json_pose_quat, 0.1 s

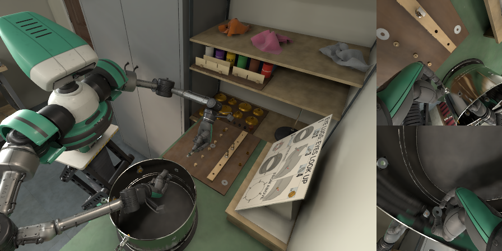R 437 -56 113, 15 99 -1, 1 -1 -100, 11, tips 17 28 106, 18 64 108, 6 44 66, -10 42 60, -22 40 54. L 501 98 131, -36 -92 -12, -23 -4 97, 0, tips 15 -40 124, 16 -55 125, 7 -45 63, -10 -43 56, -22 -42 51. Base. Camera 672 -485 833, -24 69 -68, 94 33 0
{"right": {"position": [0.437, -0.056, 0.113], "rotation": [0.703, -0.708, 0.050, -0.055], "gripper": 0.011, "thumb": [0.017, 0.028, 0.106], "index": [0.018, 0.064, 0.108], "middle": [0.006, 0.044, 0.066], "ring": [-0.010, 0.042, 0.060], "little": [-0.022, 0.040, 0.054]}, "left": {"position": [0.501, 0.098, 0.131], "rotation": [0.659, 0.719, -0.211, -0.056], "gripper": 0.000, "thumb": [0.015, -0.040, 0.124], "index": [0.016, -0.055, 0.125], "middle": [0.007, -0.045, 0.063], "ring": [-0.010, -0.043, 0.056], "little": [-0.022, -0.042, 0.051]}, "base": [0.000, 0.000, 0.000]}

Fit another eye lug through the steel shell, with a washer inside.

{"right": {"gripper": 0.009, "thumb": [0.017, 0.030, 0.105], "index": [0.018, 0.061, 0.107], "ring": [-0.010, 0.042, 0.059], "little": [-0.021, 0.041, 0.054]}, "left": {"position": [0.484, 0.090, 0.129], "rotation": [0.691, 0.712, -0.112, -0.059], "thumb": [0.017, -0.052, 0.120], "index": [0.018, -0.043, 0.121], "ring": [-0.011, -0.042, 0.056]}}
